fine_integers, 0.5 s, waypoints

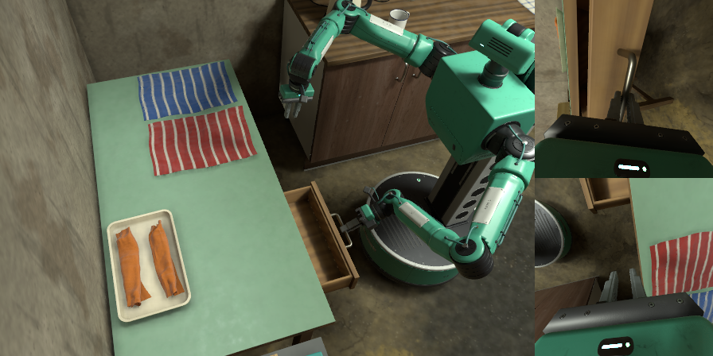R 686 -193 994, 14 2 -99, 99 -2 14, 23. L 587 175 721, 86 1 -50, -50 -1 -86, 12. Base. Camera 1138 868 2139, -20 -57 -80, -95 30 2
68625,-19289,99431,21810,21356,1765,2268,58696,17521,72073,-15974,15748,-9096,1170,0,0,0

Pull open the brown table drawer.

68598,-19305,99452,21809,21353,1777,2268,53612,17397,72191,-16065,15779,-9116,580,6,-1,-2
